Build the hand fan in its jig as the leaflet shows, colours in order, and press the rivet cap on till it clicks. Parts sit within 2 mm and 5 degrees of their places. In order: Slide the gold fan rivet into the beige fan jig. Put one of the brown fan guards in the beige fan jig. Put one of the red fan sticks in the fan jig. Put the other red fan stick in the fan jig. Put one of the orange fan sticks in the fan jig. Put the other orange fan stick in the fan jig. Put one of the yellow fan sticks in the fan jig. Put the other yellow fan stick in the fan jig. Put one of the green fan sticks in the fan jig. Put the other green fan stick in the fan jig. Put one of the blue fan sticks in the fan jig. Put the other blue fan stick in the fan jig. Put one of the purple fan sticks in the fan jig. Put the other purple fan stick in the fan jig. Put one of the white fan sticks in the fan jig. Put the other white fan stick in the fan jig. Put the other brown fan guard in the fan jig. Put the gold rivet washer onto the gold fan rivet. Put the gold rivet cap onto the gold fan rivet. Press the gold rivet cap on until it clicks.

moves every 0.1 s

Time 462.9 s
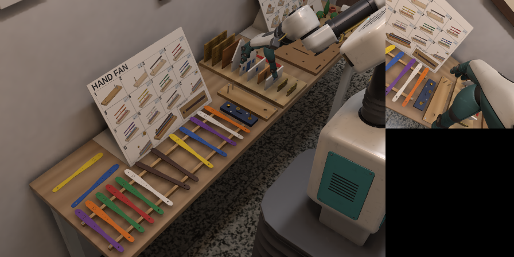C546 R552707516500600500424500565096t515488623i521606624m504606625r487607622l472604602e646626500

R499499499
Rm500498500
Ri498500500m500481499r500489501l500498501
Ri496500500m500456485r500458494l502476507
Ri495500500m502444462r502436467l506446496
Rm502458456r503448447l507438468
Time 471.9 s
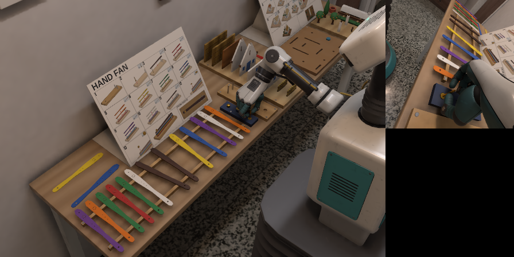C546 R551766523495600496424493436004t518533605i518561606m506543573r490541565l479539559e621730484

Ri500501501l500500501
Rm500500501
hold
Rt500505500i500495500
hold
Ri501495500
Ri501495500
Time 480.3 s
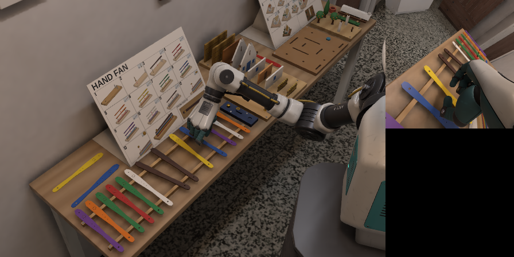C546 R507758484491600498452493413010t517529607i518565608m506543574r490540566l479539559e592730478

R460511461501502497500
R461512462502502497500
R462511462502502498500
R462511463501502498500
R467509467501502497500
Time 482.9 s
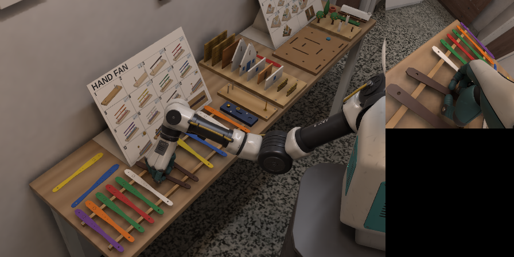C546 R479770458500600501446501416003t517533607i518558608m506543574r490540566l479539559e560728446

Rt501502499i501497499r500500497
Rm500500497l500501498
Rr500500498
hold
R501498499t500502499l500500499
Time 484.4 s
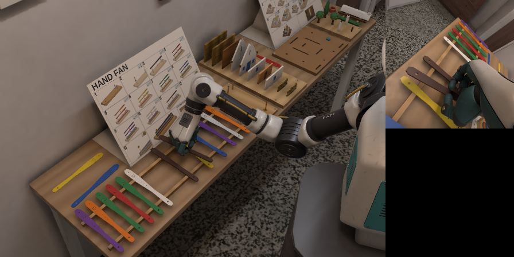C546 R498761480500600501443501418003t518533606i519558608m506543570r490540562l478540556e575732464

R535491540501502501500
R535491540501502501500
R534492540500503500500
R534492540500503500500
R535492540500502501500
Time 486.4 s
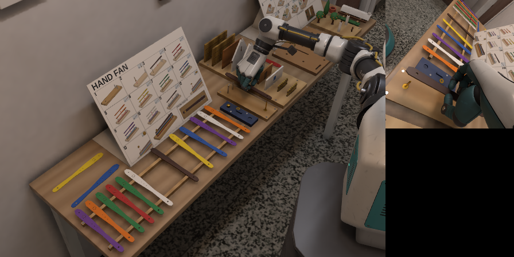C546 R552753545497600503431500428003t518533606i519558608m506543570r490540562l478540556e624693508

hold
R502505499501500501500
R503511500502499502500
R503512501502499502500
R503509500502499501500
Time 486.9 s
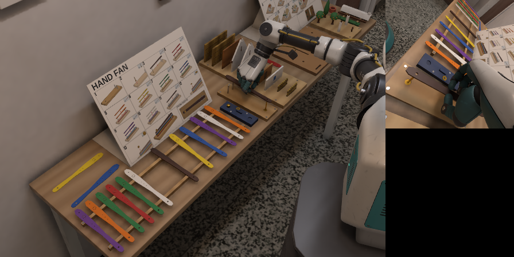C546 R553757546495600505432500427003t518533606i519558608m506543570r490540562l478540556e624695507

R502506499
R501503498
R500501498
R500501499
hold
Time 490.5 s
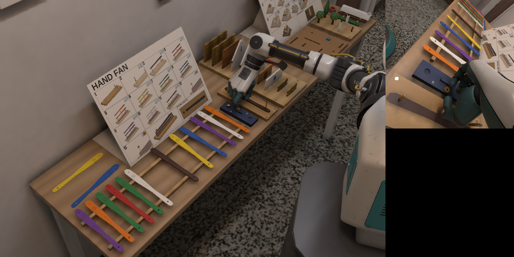C546 R544764536499600502432501427010t517529607i517565608m506544573r491540565l479539559e618706502

R464498457
R463498456
R463498456
R464499456500499500500
R464499457
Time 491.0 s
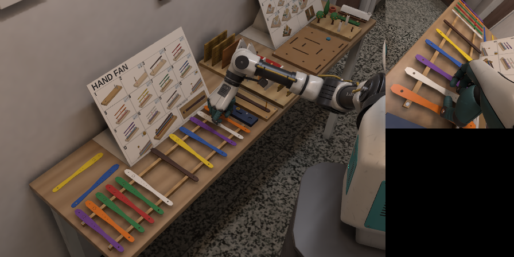C546 R525764513499600502432501427010t517529607i517565608m506543574r491540566l479539559e608720493

R464500456
R465499457
R465499456
R464499456499499500500
R464500456
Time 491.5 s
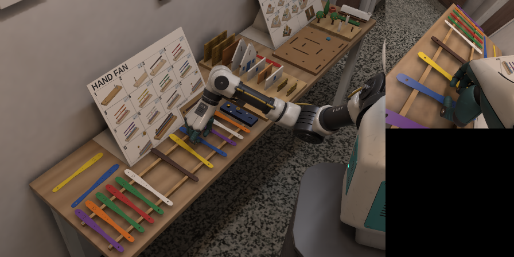C546 R506765491499600501433500426010t517529607i517565608m506543574r491540566l479539559e589732474

R464500457
R464500456
R464499457
R465499457
R464499456
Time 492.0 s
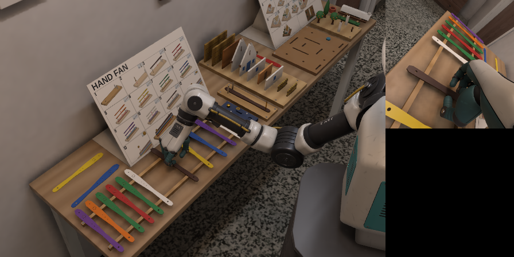C546 R487766469500600500433500426010t517529607i517565608m506543574r491540566l479539559e569733453

R464500457500499500500
R464500457
R465499457
R465499457
R465499457
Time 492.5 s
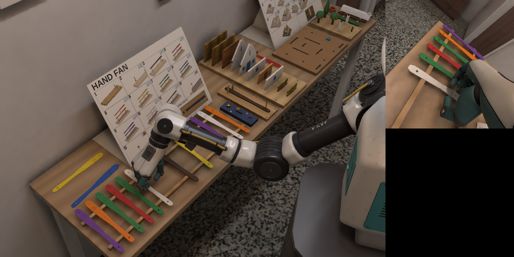C546 R467766446500600500434500425010t517529607i517565608m506543574r491540566l479539559e554724437

R470501463
R476503469
R483504478500499501500
R488502485
R494500492
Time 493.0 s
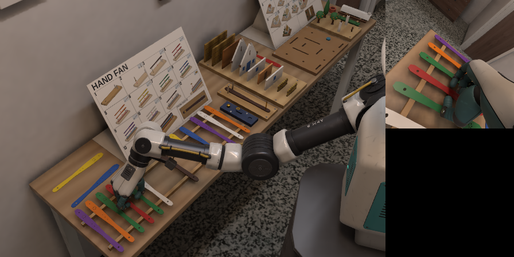C546 R455768432500600500435500424010t517529607i517565608m506543574r491540566l479539559e545714431

R499499497500500500500
hold
hold
R501503500
R501507500
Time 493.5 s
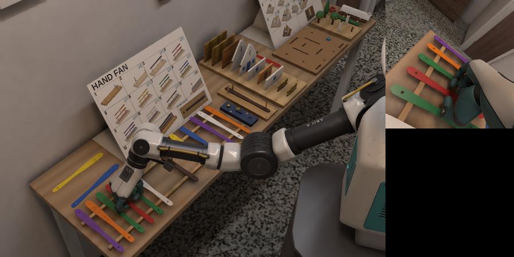C546 R455769432500600500435500424010t517529607i517565608m506543574r491540566l479539559e544713431

R501505500
R500500500501501500500
hold
hold
R501499498t500505500i501494500
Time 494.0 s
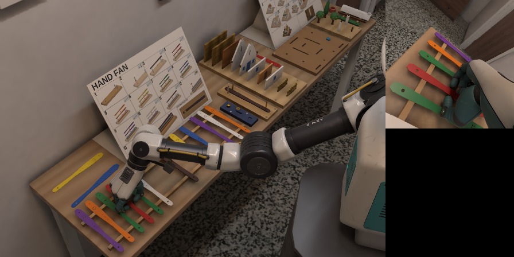C546 R455771432500600501434501425010t517529607i517565608m506543574r491540566l479539559e544713431

hold
hold
Ri500494500
Rt500501500i500495500
Rt500497499i500499499
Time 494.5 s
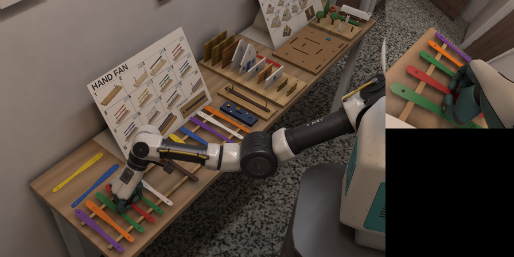C546 R455771432500600501434501425002t517534607i518557609m506543574r491540566l479539559e544713431

Rt500499499i500499498m500500499r500500499l500500499
Rt501501499i501498498m500500497r500500498l500501498
Ri500497499r500500497
Rm500500497l500501498
R501498499
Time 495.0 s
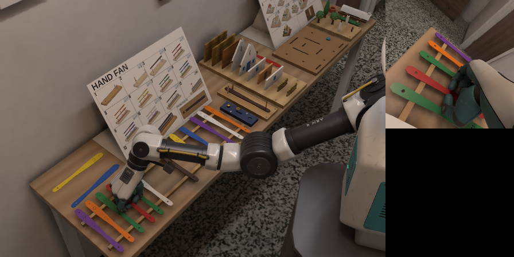C546 R455771432500600501434501425002t518533606i518557608m506544571r491540563l479540557e544713431

R501495499t500501499
R501490499
R500484499
R501482499500499500500
R506485501500496501500
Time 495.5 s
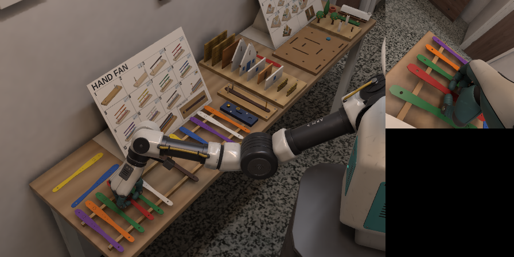C546 R455766432500600501434501424002t518533606i518557608m507544570r491540563l478540557e544713431

R511489503501493502500
R518490507501492502500
R523487510501492502500
R530484513501492501500
R535481515501491501500
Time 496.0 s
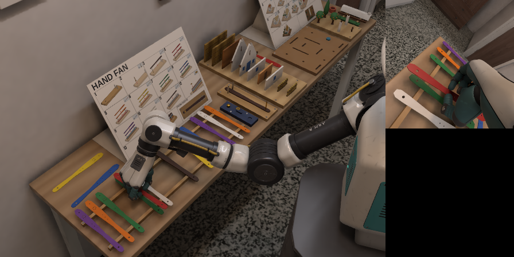C546 R464760437496600502445500416002t518533606i518557608m507544570r491540563l478540557e550721431

R538480516501491501500
R536481516501491502500
R530484512501492502500
R522488509501492501500
R512493504
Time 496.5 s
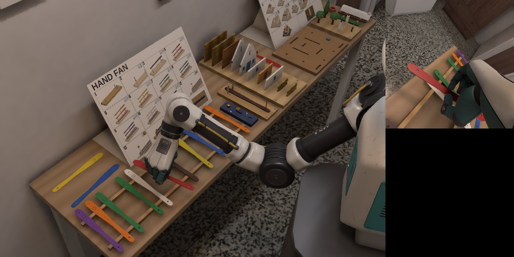C546 R481752444492600503459500409002t518533606i518557608m507544570r491540563l478540557e559729435

R504496501500498500500
hold
hold
hold
B500496497
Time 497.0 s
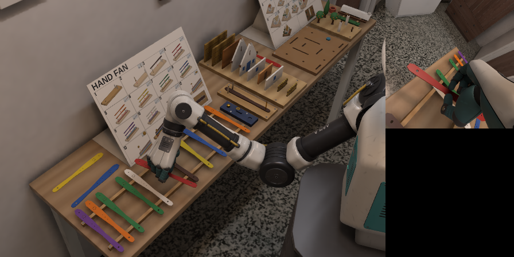C546 R482751445492600503460499408002t518533606i518557608m507544570r491540563l478540557e559729436

B499489493
B497480488
B496473483
B495466478
B494459474
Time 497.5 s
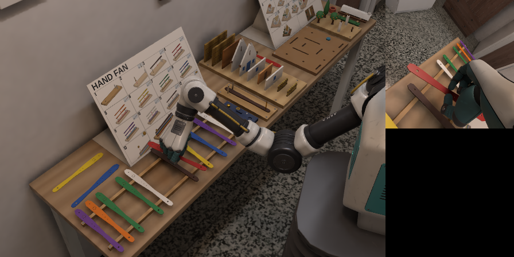C546 R491751464492600504455500411002t518533606i518557608m507544570r491540563l478540557e567729449

B493454471
R501499500 B492451468
B491448465
B491447465
B491447466
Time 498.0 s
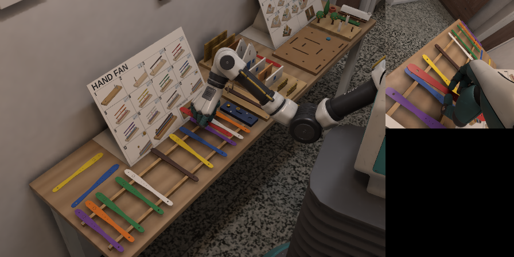C546 R515751502493600504444499417002t518533606i518557608m507544570r491540563l478540557e587729476

B491447466
B492450467
B493453469
B494458473
B494463477
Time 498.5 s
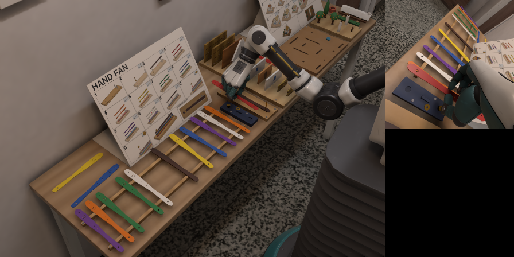C546 R540751533493600505435499424002t518533606i518557608m507544570r491540563l478540557e610729500

B495470481
B497478485
B498486490
hold
hold
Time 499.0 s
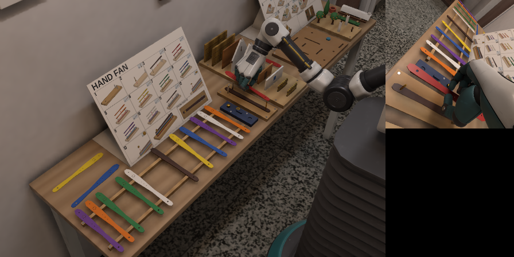C546 R550751543493600505432499426002t518533606i518557608m507544570r491540563l478540557e620729509

hold
hold
hold
hold
hold
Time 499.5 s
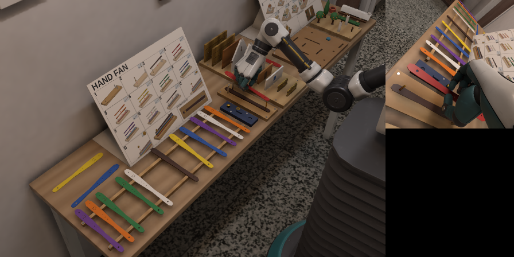C546 R550751543493600505432499426002t518533606i518557608m507544570r491540563l478540557e620729509

hold
hold
R504502503
R507505507500501500500
R506504506
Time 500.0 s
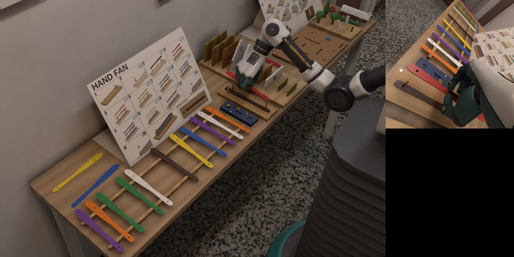C546 R552753545494600505432499427002t518533606i518557608m507544570r491540563l478540557e622730511

hold
hold
hold
hold
R501504500501497501500
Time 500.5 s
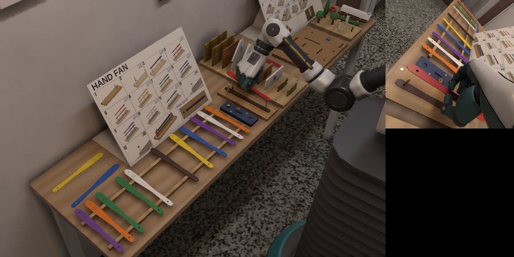C546 R552753545493600505432499427002t518533606i518557608m507544570r491540563l478540557e622730511

R502510501502494501500
R503512501502494501500
R502508500501496501500
R501506499
R501504499
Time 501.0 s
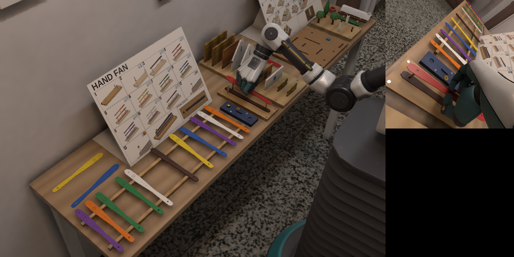C546 R552759546491599506438500422002t518533606i518557608m507544570r491540563l478540557e623731512

R500502498
R500501499
R499500499
R499500500
R499501500499500499500
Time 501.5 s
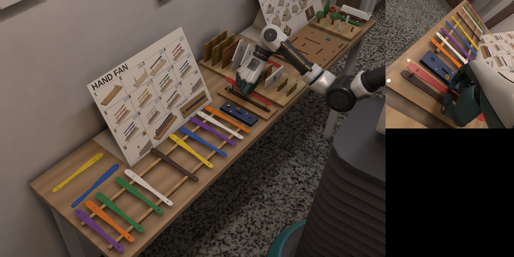C546 R552760546492599506438500422002t518533606i518557608m507544570r491540563l478540557e624731512

R500502499
R501501499499500499500
hold
hold
hold
R501495498502500502500
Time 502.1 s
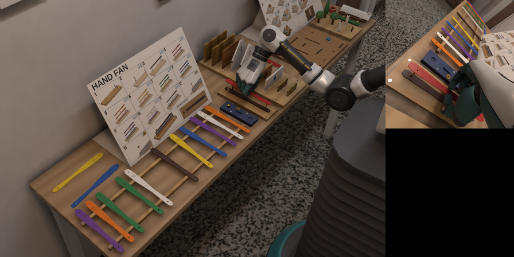C546 R552761546493600505438499422002t518533606i518557608m507544570r491540563l478540557e623730512

R502491498503500503500
hold
R501497498501499501500
R500500498
R499501499500500500500
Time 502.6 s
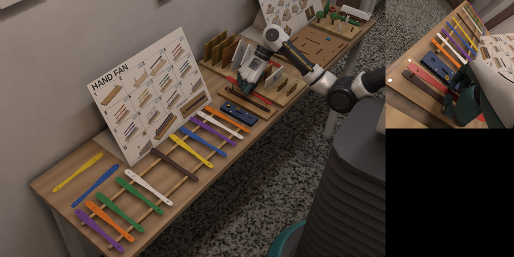C546 R553759546490599508438500421002t518533606i518557608m507544570r491540563l478540557e624731511

hold
R499500500
R500501500499500499500
R500502499499500498500
hold
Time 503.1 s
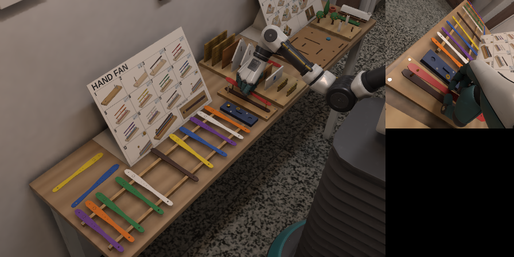C546 R552761546491599506438500422002t518533606i518557608m507544570r491540563l478540557e624731512

R500499498
R500499499500500500500
hold
hold
R500505499498500499500
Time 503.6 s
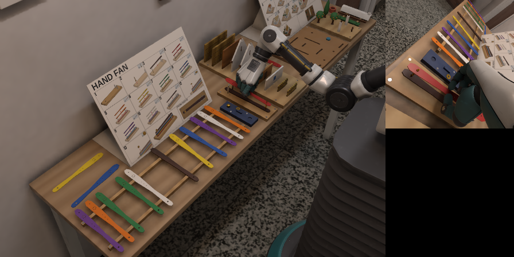C546 R552761546492599506438500422002t518533606i518557608m507544570r491540563l478540557e624731512

R500513499496499497500
R500517499496499497500
R500515499497500497500
R500510498
R500505498
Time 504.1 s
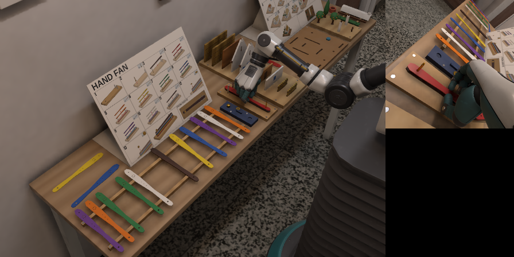C546 R552769546497600500438498421002t518533606i518557608m507544570r491540563l478540557e623729514

hold
R501499498500500500500
hold
hold
hold
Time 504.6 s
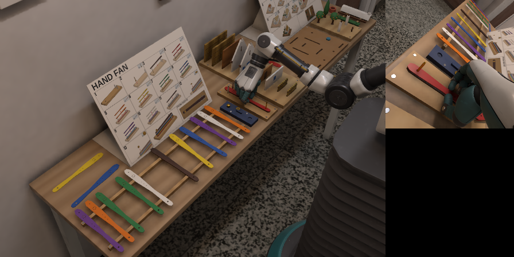C546 R552769546497600500438498421002t518533606i518557608m507544570r491540563l478540557e623730514

R500498499t499501500
R500497499i500499500
Rt500499500i500501500
R500497499t500496500i499504500
R500495499t500494500i499506500
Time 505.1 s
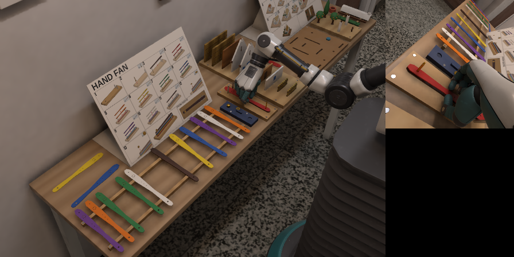C546 R552769546497600500438498421006t518531606i518559608m507544570r491540563l478540557e623730514

R500493499t500494501i499509499m500500502r500500502l500500501
R500491499t500497500
R500489499m500500502l500499502
R500486499m500500502r499500502
R500483498m500500502
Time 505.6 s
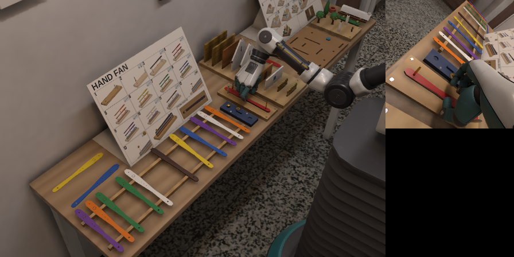C546 R552764546497600500438498421014t518527607i517567607m507543573r490540565l478539559e623729514

R500477498l501500501
R500471499
R500471499
R501476499
R500485499
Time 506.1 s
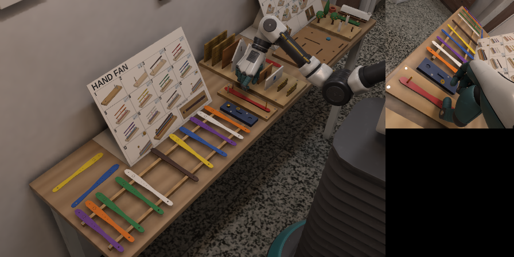C546 R552752546496600500438498421014t518527607i517567607m507543574r490540566l479539559e621727515

R500494499
hold
hold
Ri500500501
Rt513507502i499509505m499500506r500500501
Rt534522500i500531510m498510531r500500517l500498505
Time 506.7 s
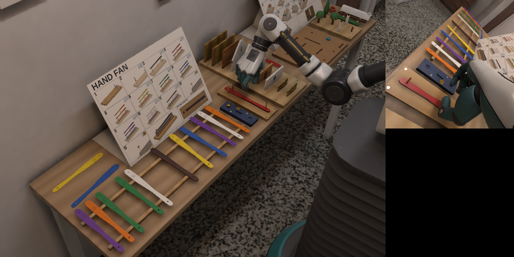C546 R552751546497600500438498421013t525530608i517572611m506543578r490540567l479539560e620727516

Rt546541490i502556502m497553551r497527548l496506528
Rt536554476i506563485m498597530r493578547l488540544
Rt510556467i508545480m500599496r493598517l476574526
Rt491542472i508517489r496576488l482572502
Rt488522484i505505495m501512492l495546484
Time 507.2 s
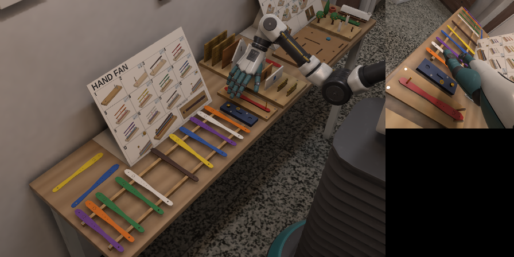C546 R552751546497600500438498421030t562600575i525640600m504650606r483637606l458611596e620727515

Rt493505498i503498502m500491506r500510491l500515489
Rt495492511i502491509m500450521r501478513l502497502
Rt490484518i502477518m501407497r505423512l508457515
Rt480479517i502473518m501407457r507399475l517423493
Rt480484511i501480512m500441442r506426441l517430464
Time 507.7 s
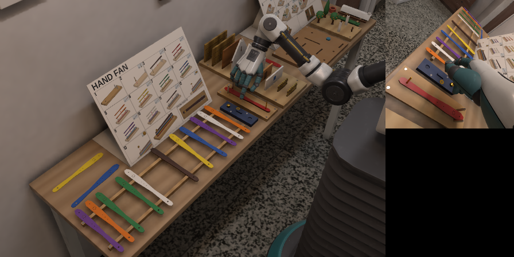C546 R552751546497600500438498421000t543586592i529616618m505545594r489548601l465554597e620727516

Rt485493503i500489505l516463453
Rt494497500i500496502m500498486l506494469
Rt498497502m500500493l500500491
R501497499500502500500t499497501m500501495r500500498l500501496
R503493502499509500500
